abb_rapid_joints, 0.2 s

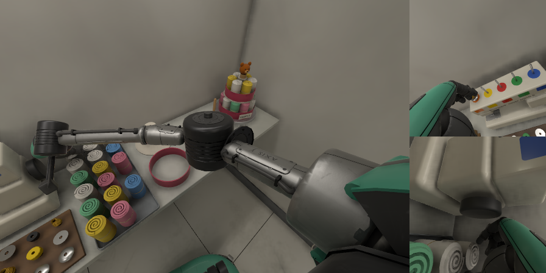R joints 80 -11 -87 57 36 -48 0, 592 223 91, 55 -19 -81, 32 95 0, 32, tips 15 14 125, 15 79 125, 6 43 74, -10 40 66, -21 39 59. L joints 113 105 -71 133 79 -97 54, 353 418 339, 1 0 -100, -86 -51 -1, 96, tips 15 12 123, 21 -106 124, 4 -106 125, -13 -107 122, -28 -104 102. Torso joints 239. Base. Head -24 39. Camera 135 -34 512, 62 -32 -72, -40 -91 5
T_ROB_R: MoveAbsJ [79.7,-11.2,-87.0,56.8,36.2,-47.9,-0.2], vmax, fine, tool0;
T_ROB_R: g_MoveTo 31.9;
T_ROB_R: Set_thumb [15.0,14.4,124.6];
T_ROB_R: Set_index [15.0,79.2,125.2];
T_ROB_R: Set_middle [6.2,43.4,74.2];
T_ROB_R: Set_ring [-9.9,40.4,65.9];
T_ROB_R: Set_little [-21.5,39.2,59.4];
T_ROB_L: MoveAbsJ [113.4,105.1,-70.8,133.2,79.1,-97.0,53.7], vmax, fine, tool0;
T_ROB_L: g_MoveTo 96.0;
T_ROB_L: Set_thumb [15.1,12.0,123.1];
T_ROB_L: Set_index [21.1,-105.7,124.2];
T_ROB_L: Set_middle [4.0,-106.2,125.3];
T_ROB_L: Set_ring [-12.5,-106.9,121.6];
T_ROB_L: Set_little [-28.1,-104.4,102.2];
Set_torso [238.9];
Set_base [0.0,0.0,0.0];
Set_head [-23.9,39.0];

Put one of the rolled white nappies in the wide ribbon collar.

T_ROB_R: MoveAbsJ [78.9,-11.2,-87.4,56.3,35.5,-47.2,0.2], vmax, fine, tool0;
T_ROB_R: g_MoveTo 27.4;
T_ROB_R: Set_thumb [14.9,18.4,124.6];
T_ROB_R: Set_index [15.0,74.2,125.2];
T_ROB_R: Set_middle [6.3,43.4,74.7];
T_ROB_R: Set_ring [-9.9,40.4,66.5];
T_ROB_R: Set_little [-20.8,39.1,59.0];
